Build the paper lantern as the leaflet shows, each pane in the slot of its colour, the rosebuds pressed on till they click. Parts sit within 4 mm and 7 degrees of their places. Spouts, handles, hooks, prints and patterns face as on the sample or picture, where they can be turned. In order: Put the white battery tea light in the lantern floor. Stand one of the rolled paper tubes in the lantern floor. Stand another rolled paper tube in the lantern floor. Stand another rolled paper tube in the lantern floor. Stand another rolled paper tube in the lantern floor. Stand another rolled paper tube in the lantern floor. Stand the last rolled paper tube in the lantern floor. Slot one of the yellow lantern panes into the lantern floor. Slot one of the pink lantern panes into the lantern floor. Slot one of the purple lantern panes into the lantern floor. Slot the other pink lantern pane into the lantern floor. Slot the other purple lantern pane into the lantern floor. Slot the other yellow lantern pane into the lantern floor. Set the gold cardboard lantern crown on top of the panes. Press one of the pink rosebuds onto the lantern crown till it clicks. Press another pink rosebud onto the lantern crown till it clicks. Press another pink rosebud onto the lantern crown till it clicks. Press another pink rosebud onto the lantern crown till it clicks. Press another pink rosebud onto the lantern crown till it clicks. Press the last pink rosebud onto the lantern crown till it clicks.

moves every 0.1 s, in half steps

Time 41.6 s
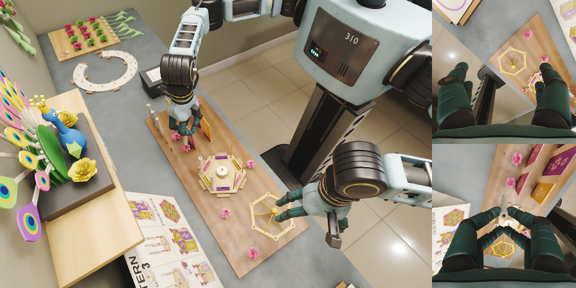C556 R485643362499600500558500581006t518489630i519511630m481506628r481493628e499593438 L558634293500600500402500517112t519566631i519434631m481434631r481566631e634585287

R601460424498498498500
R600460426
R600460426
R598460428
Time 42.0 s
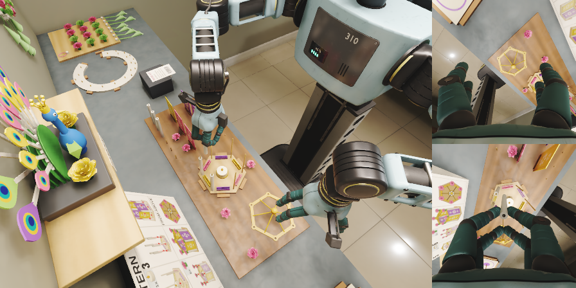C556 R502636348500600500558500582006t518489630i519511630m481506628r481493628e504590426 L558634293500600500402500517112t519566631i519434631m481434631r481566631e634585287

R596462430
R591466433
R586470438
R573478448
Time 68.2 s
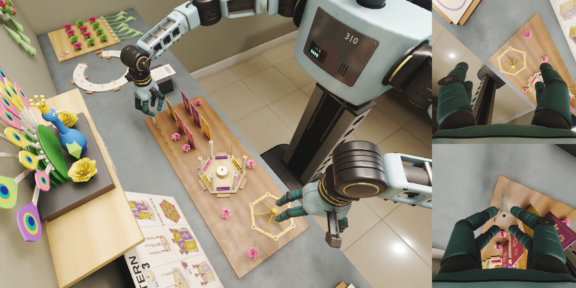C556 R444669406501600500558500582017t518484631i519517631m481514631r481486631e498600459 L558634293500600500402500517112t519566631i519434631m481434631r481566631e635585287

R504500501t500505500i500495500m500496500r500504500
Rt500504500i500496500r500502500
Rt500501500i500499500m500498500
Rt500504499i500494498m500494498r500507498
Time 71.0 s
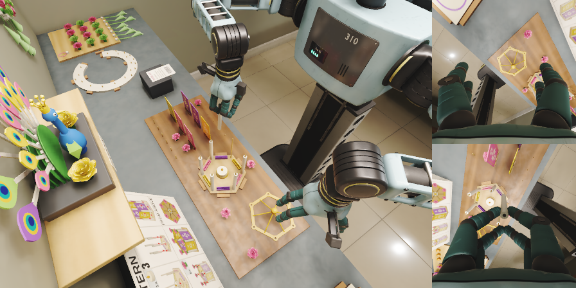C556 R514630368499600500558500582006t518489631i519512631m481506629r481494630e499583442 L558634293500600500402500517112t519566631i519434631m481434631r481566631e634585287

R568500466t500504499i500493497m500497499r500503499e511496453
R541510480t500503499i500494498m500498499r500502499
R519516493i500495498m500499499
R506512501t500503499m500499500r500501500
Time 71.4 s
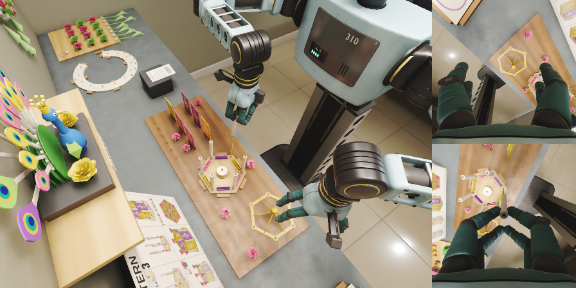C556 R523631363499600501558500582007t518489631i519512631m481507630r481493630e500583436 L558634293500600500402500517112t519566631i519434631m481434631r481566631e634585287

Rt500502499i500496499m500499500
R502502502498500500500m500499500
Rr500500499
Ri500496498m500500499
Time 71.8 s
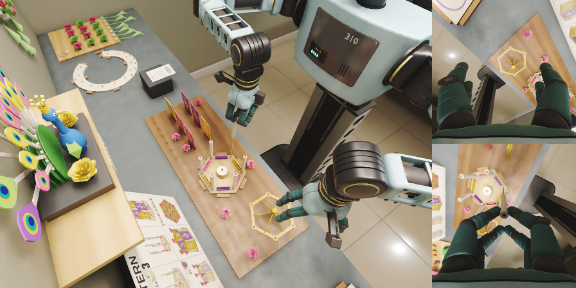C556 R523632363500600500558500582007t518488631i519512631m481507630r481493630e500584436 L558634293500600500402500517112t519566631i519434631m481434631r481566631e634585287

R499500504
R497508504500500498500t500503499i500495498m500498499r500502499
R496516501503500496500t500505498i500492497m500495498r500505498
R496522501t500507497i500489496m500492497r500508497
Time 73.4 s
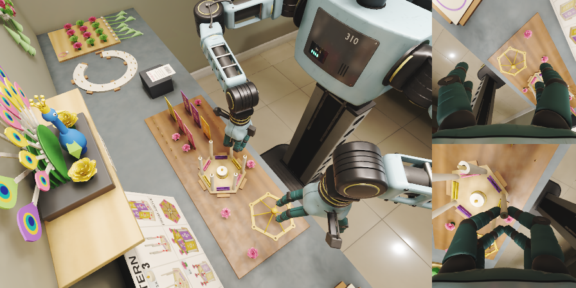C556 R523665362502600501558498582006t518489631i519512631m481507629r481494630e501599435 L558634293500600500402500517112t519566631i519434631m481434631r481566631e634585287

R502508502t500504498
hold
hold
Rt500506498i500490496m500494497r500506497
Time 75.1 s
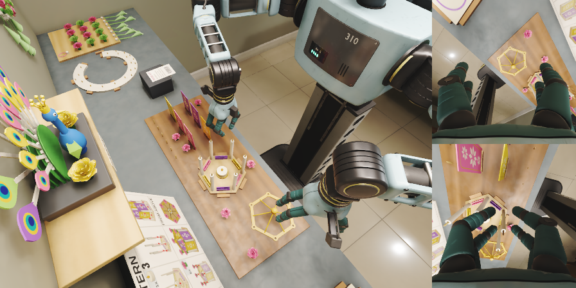C556 R509656376501600500573500569025t518479631i519521631m481521631r481480631e497595452 L558634293500600500402500517112t519566631i519434631m481434631r481566631e634585287

R420528585500534502500
R434530573500528502500
R456534548502518502500
R478538527502510500500
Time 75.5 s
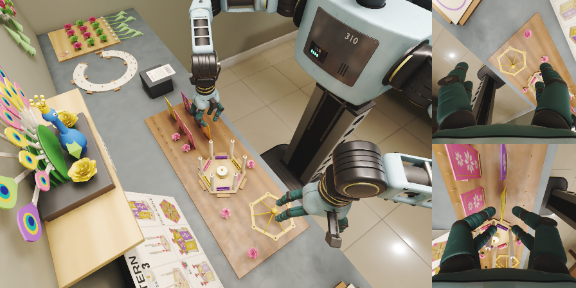C556 R496662389500600499584500555025t518479631i519521631m481521631r481480631e498597465 L558634293500600500402500517112t519566631i519434631m481434631r481566631e635585287

R493538509e500506498
R499532504
R502520500
hold
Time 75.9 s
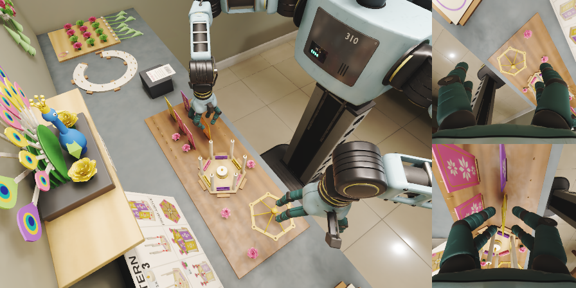C556 R495668390500600500585499553025t518479631i519521631m481521631r481480631e498598465 L558634293500600500402500517112t519566631i519434631m481434631r481566631e634585287

hold
hold
R502502502t500504500i500495500m500496500r500504500
R504506501
Rt500504500i500495500r500504500
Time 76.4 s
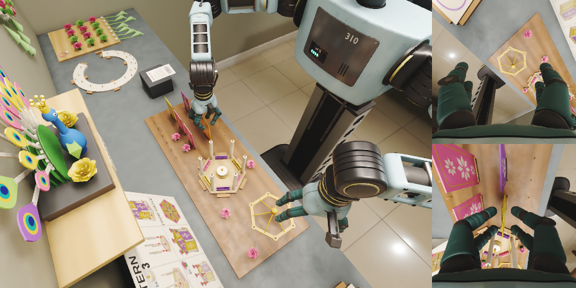C556 R495668390500600500585500553019t518482631i519518631m481519631r481482631e498598465 L558634293500600500402500517112t519566631i519434631m481434631r481566631e634585287

Rt500504500i500495500m500496500r500504500
Rt500504500i500495500m500496500r500504500
Rt500504500i500495500m500496500r500504500
Rt500504500i500495500m500496500r500504500
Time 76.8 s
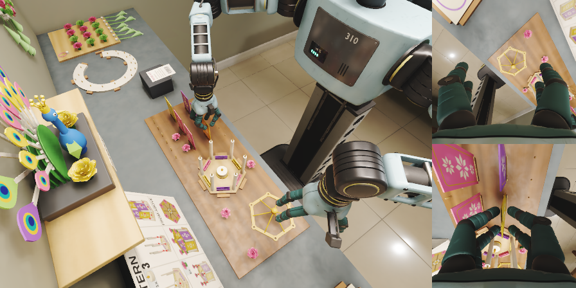C556 R495669390500600500585500553009t518487631i519512631m481515631r481486631e498598465 L558634293500600500402500517112t519566631i519434631m481434631r481566631e634585287

Rt500504500i500495500m500496500r500504500
Rt500504500i500495500m500496500r500504500
Rt500504500i500495500m500496500r500504500
Rt500504500i500496500m500496500r500504500
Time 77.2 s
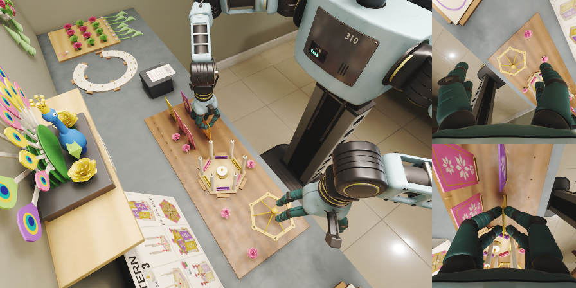C556 R495669390500600500585500553000t518491631i519507631m481510631r481491631e498598465 L558634293500600500402500517112t519566631i519434631m481434631r481566631e634585287

Rt500499500i500500499m500496500r500504500
Ri500500499m500496500r500504500
R502498502t500502499i500495498m500499499r500502499
R502486502t500507498i500489496m500493497r500508496
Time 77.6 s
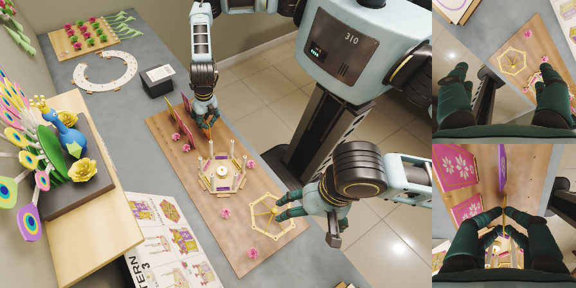C556 R495669390500600500585500553000t518492631i519507631m481508631r481492631e498598465 L558634293500600500402500517112t519566631i519434631m481434631r481566631e634585287

R502468502t500511496i500484493m500487494r500514493
R502434502t500511495i500482491m500485492r500516492
R500406500r500515492
R500384490
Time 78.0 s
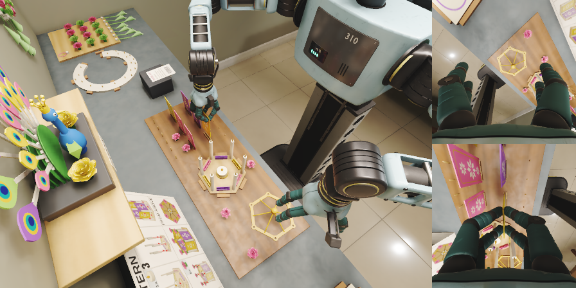C556 R495657390500600500585500553000t518493630i519506631m481507630r481494630e498595466 L558634293500600500402500517112t519566631i519434631m481434631r481566631e634585287

R500378474m500486493
R500384447500500500500r500514493
R500398423
R497422398
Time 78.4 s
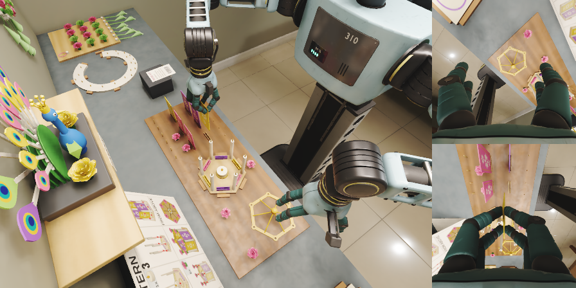C556 R495637380500600500585500553000t518493630i519506631m481507630r481494630e497588459 L558634293500600500402500517112t519566631i519434631m481434631r481566631e634585287

R497446384
R499466374
R497480374
R497490376
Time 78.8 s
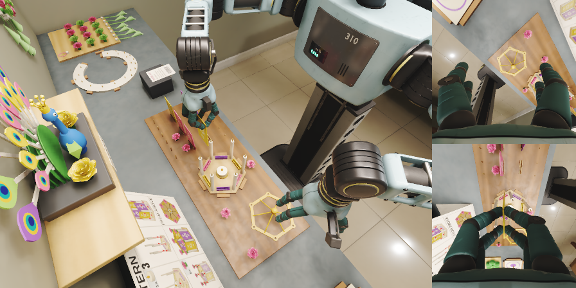C556 R494631358501600501585499553000t518493630i519506631m481507630r481494630e500584437 L558634293500600500402500517112t519566631i519434631m481434631r481566631e634585287

R495498384
R497508400
R498518419
R498528449
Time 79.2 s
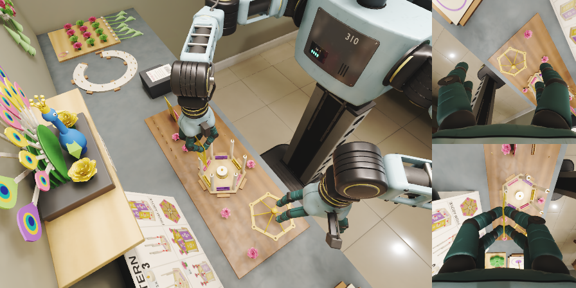C556 R494633341501600501585499553000t518493630i519506631m481507630r481494630e509584417 L558634293500600500402500517112t519566631i519434631m481434631r481566631e635585287

R497530477
R499524496
hold
R499504504498500502500
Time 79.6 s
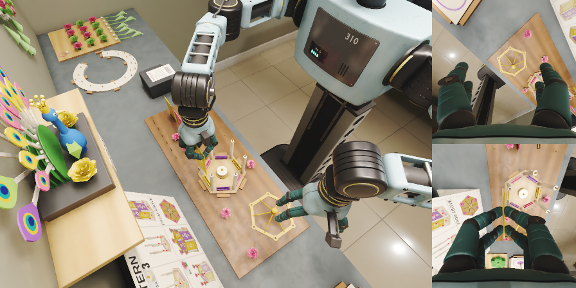C556 R493636339500600500585500553000t518493630i519506631m481507630r481494630e511586413 L558634293500600500402500517112t519566631i519434631m481434631r481566631e634585287

hold
hold
R505512505500500502500
R509530507500502502500
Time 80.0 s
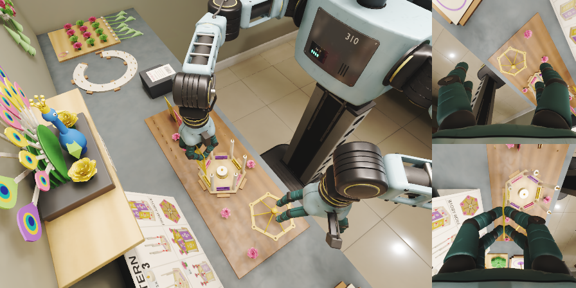C556 R494638339499600500585501553000t518493630i519506631m481507630r481494630e511586414 L558634293500600500401500517112t519566631i519434631m481434631r481566631e635585287

R512558512499502504500
R516582513499502504500
R518600515
R518602513
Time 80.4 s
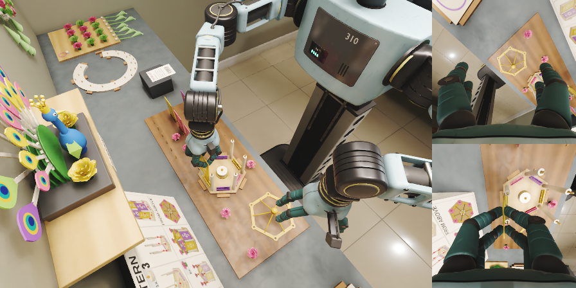C556 R496652340497600500585502552000t518493630i519506631m481507630r481494630e509592416 L558634293500600500402500517112t519566631i519434631m481434631r481566631e634585287

R513584510
R507560507
R503532507
Ri500482490m500487494r500513494
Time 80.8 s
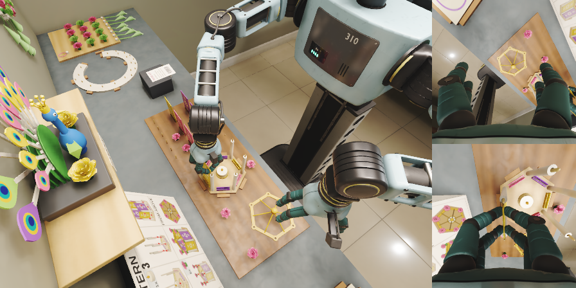C556 R497662341497600500585502552000t518493630i519506631m481507630r481494630e509597417 L558634293500600500402500517112t519566631i519434631m481434631r481566631e635585287

R501502504
hold
hold
R502506502t500508497i500485493m500491496r500509496
R502514502t500506497i500488494m500493497r500507497
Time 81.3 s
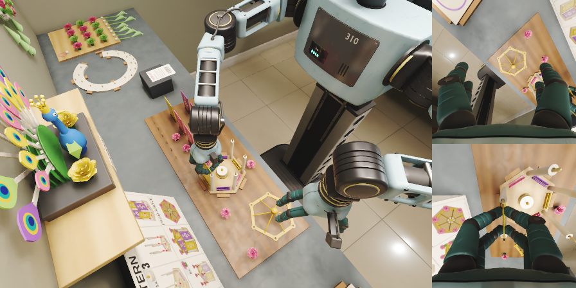C556 R497663341497600500585502552000t518493631i519506631m481507630r481493631e509598417 L558634293500600500402500517112t519566631i519434631m481434631r481566631e635585287

R502520502t500505498i500490495m500495498r500505498
R499518504t500505498i500491496m500496499r500504499
R499512504t500504499i500492497m500497499r500503499
Ri500493497m500498499r500503499
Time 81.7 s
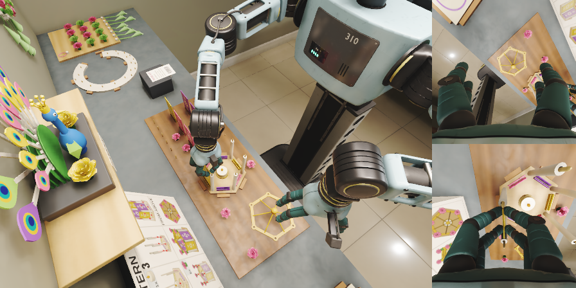C556 R497666341497600500585502552000t518492631i519506631m481508631r481493631e510599417 L558634293500600500402500517112t519566631i519434631m481434631r481566631e634585287

hold
Rt500504498i500494497m500498499r500502499
hold
Rt500503499
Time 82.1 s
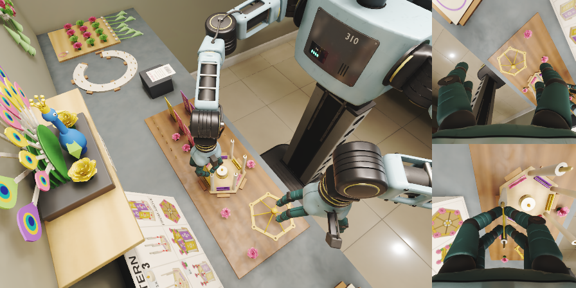C556 R497666341497600500585502552000t518492631i519507631m481508631r481493631e510599417 L558634293500600500402500517112t519566631i519434631m481434631r481566631e634585287

hold
Ri500494498
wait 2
R499498504t500501500i500497499m500499500r500501500
R499494504t500500499i500500499m500501500r500501500
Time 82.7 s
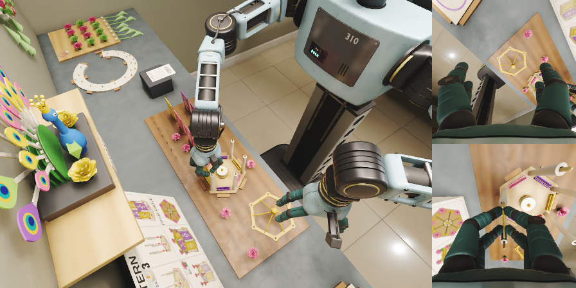C556 R497666341497600500585502552000t518492631i519507632m481508631r481492631e509599417 L558634293500600500402500517112t519566631i519434631m481434631r481566631e634585287

R501488504t500498500i500502500m500502500r500498500
R501480504t500496500i500504500m500504500r500496500
R498458512t500489500i500512500m500510500r500489500
R492438525t500489500i500513500m500511500r500488500
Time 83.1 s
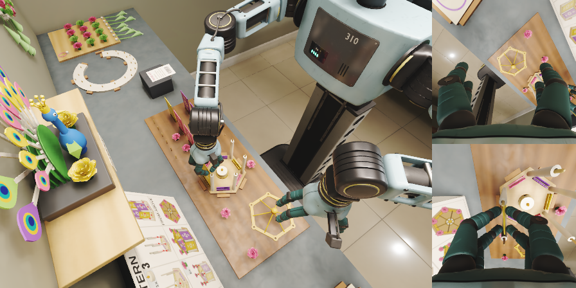C556 R497663341497600500585503552008t518487631i519511632m481513631r481488631e509598418 L558634293500600500402500517112t519566631i519434631m481434631r481566631e634585287

R479438556
R467452586500500498500
R457480609
R451504620501500496500
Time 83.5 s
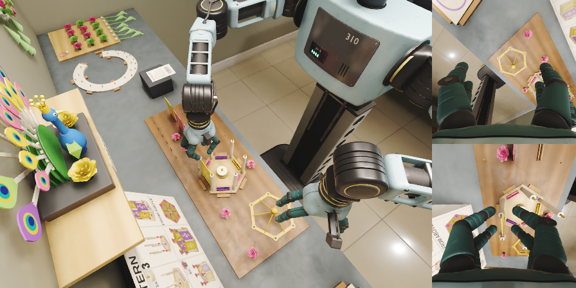C556 R492654353497600499585503552026t518479631i519521632m481521631r481479631e502594430 L558634293500600500402500517112t519566631i519434631m481434631r481566631e634585287

R451522624e471502609
R451530620503498496500
R457532607
R466534588
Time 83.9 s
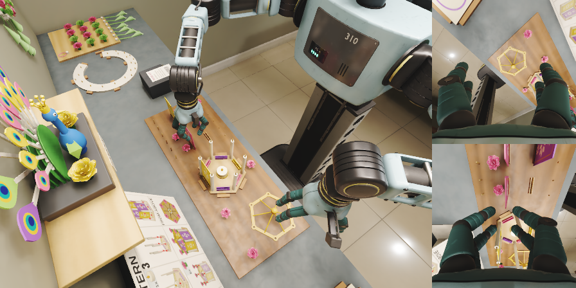C556 R483659374499600500585501553026t518479631i519522632m481521631r481479631e498594449 L558634293500600500401500517112t519566631i519434631m481434631r481566631e635585287

R479536558
R489538531
R498536512500500498500
R501530504
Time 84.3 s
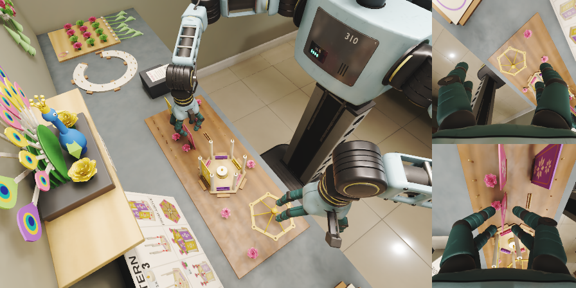C556 R480665381500600500585500553026t518479631i519522632m481521631r481479631e497597455 L558634293500600500402500517112t519566631i519434631m481434631r481566631e635585287

R502520502
hold
hold
hold
hold
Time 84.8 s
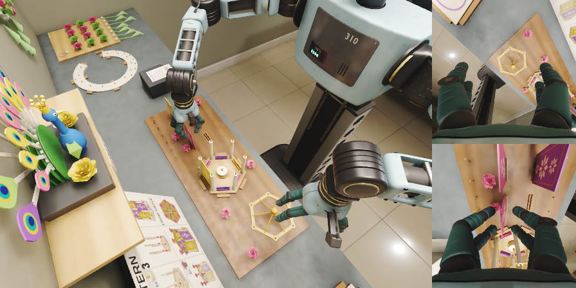C556 R480668381500600500585500553026t518479631i519522632m481521631r481479631e498598454 L558634293500600500402500517112t519566631i519434631m481434631r481566631e635585287

hold
R502498500
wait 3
R502502500t500506500i500493500m500495500r500506500
R502504500
Rt500506500m500495500r500506500
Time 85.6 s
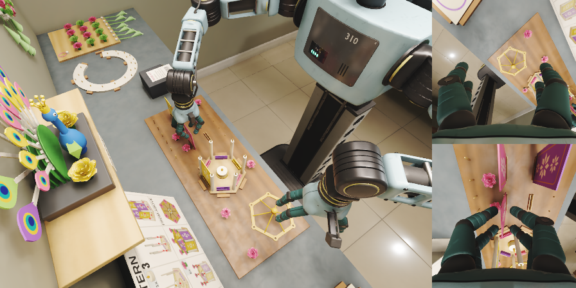C556 R480668380500600500585500553016t518484631i519516632m481517631r481483631e498598454 L558634293500600500402500517112t519566631i519434631m481434631r481566631e635585287

Rt500506500i500493500m500495500r500506500
Rt500506500i500494500m500495500r500506500
R502500502t500506500i500493500m500495500r500506500
Rt500506500i500493500m500495500r500506500
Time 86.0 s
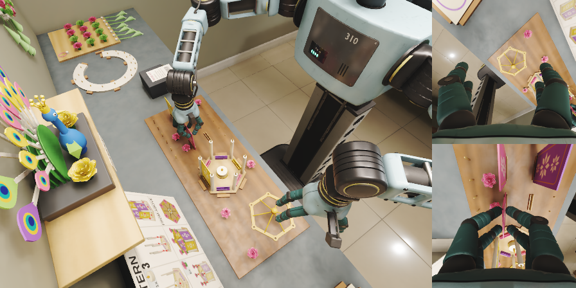C556 R480669380500600500585500553002t518491631i519509632m481512631r481490631e498598454 L558634293500600500402500517112t519566631i519434631m481434631r481566631e635585287

Rt500506500i500494500m500495500r500506500
Rt500502500i500498499m500495500r500505500
Rt500500499m500495500
Rt500505498i500492497m500496498r500505498
R500498502t500509496i500486494m500491495r500511494
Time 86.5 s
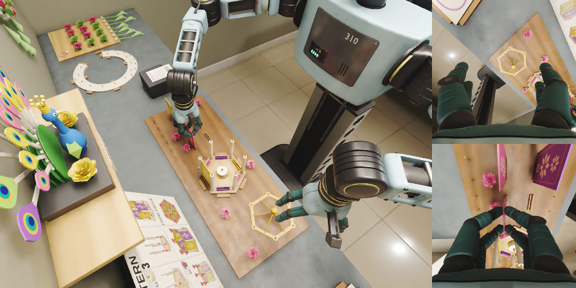C556 R480669380500600500585500553000t518493631i519507632m481508632r481494632e498598454 L558634293500600500402500517112t519566631i519434631m481434631r481566631e634585287

R500484502t500513494i500481491m500485492r500517491
R502466502i500481490m500484492r500517491
R504432501
R506404499500502500500
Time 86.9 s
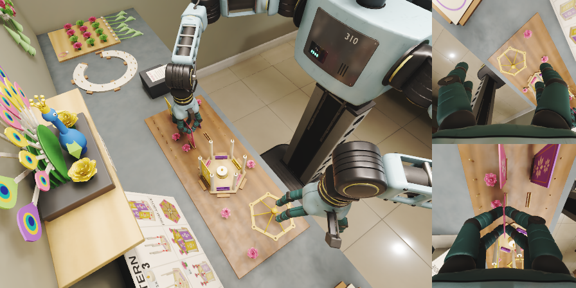C556 R480661380500600500585500553000t518494631i519507632m481508631r481495631e497596455 L558634293500600500402500517112t519566631i519434631m481434631r481566631e634585287

R516384490500510500500
R530378478500518500500
R548390461500530500500
R564406449502538500500e504458448
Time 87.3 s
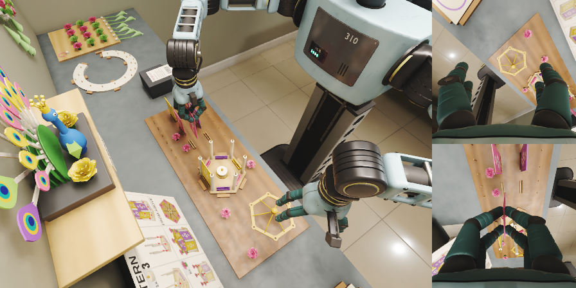C556 R485643377500600499589501545000t518494631i519507632m481508631r481495631e497589453 L558634293500600500402500517112t519566631i519434631m481434631r481566631e634585287

R572428440502544500500e507462438
R576448439500546498500e510468437
R576464439500548498500
R576472439498548498500
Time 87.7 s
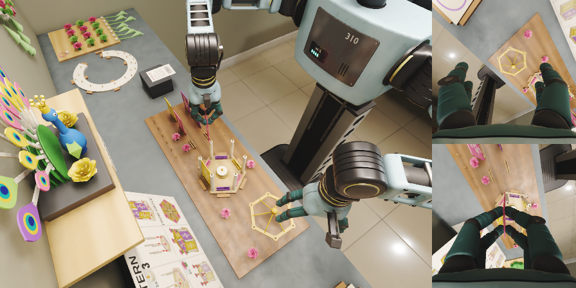C556 R499632365500600501599500515000t518494631i519507632m481508631r481495631e499583443 L558634293500600500402500517112t519566631i519434631m481434631r481566631e634585287

R576478439498546500500
R576480439498546500500
R576482439500546500500
R576484439500548500500
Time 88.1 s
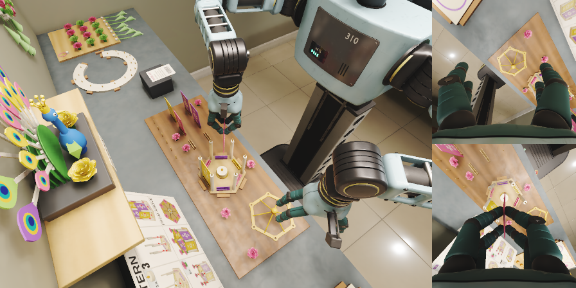C556 R511629355500600501600500490000t518494631i519507632m481508631r481495631e502580431 L558634293500600500402500517112t519566631i519434631m481434631r481566631e634585287

R576492439498548500500
R574500440498546500500
R567518445498542500500
R558534454498536500500
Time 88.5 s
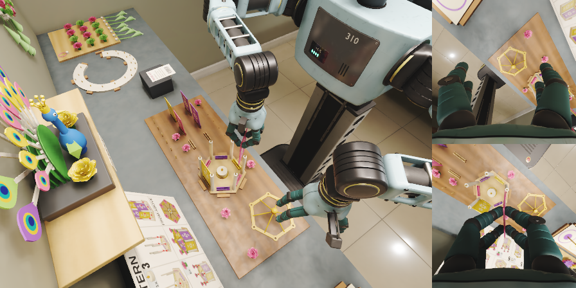C556 R525630343499600501592501460000t518494631i519507632m481508631r481495631e509579419 L558634293500600500402500517112t519566631i519434631m481434631r481566631e634585287

R539542471498524500500
R520542489
R504528501
hold
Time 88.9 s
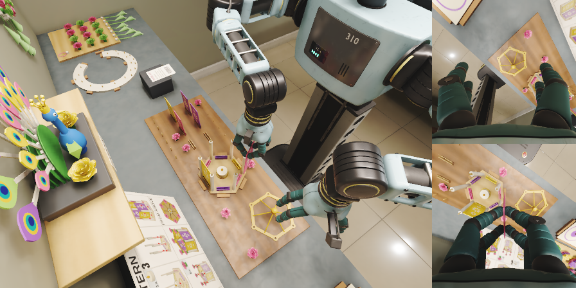C556 R528637340500600500588501453000t518494631i519507632m481508631r481495631e511582415 L558634293500600500402500517112t519566631i519434631m481434631r481566631e634585287

hold
hold
R502498502
R502500502
